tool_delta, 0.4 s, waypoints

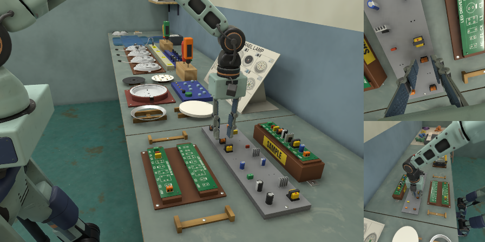R 131 407 747, 0 100 0, -97 0 -25, 33. Base. Camera 467, 0 45 90, 100 0 0

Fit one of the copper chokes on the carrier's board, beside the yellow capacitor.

R500500520500500500500 B500500500
